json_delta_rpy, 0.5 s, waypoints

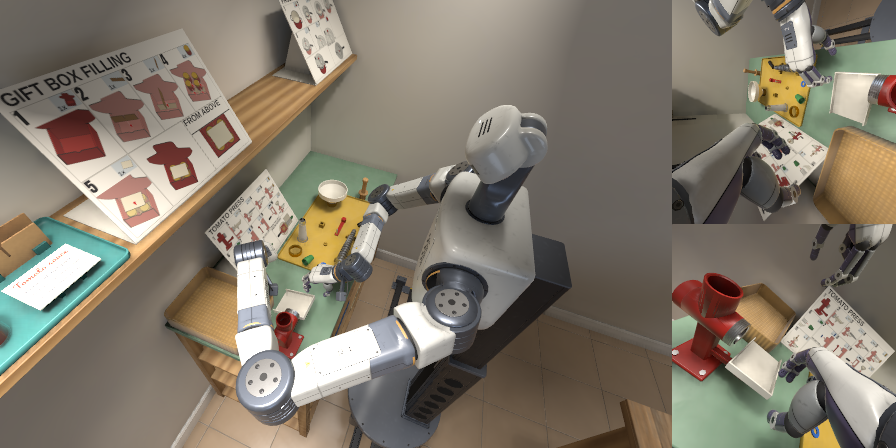R 419 22 939, 11 0 -99, 99 7 11, 48, tips 15 15 124, 23 78 125, 6 78 125, -10 40 66, -22 39 59. L 599 101 1089, 59 0 -81, 30 93 22, 44, tips 15 -17 124, 23 -76 126, 6 -77 125, -10 -40 66, -21 -39 59. Base. Camera 198 572 1891, 21 -67 -72, -93 -36 6

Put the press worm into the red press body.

{"right": {"position": {"x": -24.6, "y": -196.4, "z": -27.6}, "rotation": {"roll": 1.1, "pitch": -13.9, "yaw": -2.7}, "thumb": {"thumb_x": 0.1, "thumb_y": 0.1, "thumb_z": 0.0}, "index": {"index_x": -0.2, "index_y": -0.1, "index_z": -0.2}, "middle": {"middle_x": -0.1, "middle_y": 0.9, "middle_z": 0.0}, "ring": {"ring_x": 0.0, "ring_y": 0.2, "ring_z": 0.1}, "little": {"little_x": 0.6, "little_y": 0.1, "little_z": -0.9}}, "left": {"position": {"x": -0.1, "y": -0.7, "z": -0.2}, "rotation": {"roll": 0.1, "pitch": 0.0, "yaw": 0.0}, "thumb": {"thumb_x": 0.1, "thumb_y": 0.7, "thumb_z": 0.0}, "index": {"index_x": -0.1, "index_y": -0.3, "index_z": -0.5}, "middle": {"middle_x": 0.0, "middle_y": -0.7, "middle_z": 0.0}, "ring": {"ring_x": -0.1, "ring_y": -0.1, "ring_z": -0.3}, "little": {"little_x": 0.3, "little_y": -0.1, "little_z": -0.3}}, "base": {"forward": 0.0, "left": -0.3, "turn_left": 0.0}}
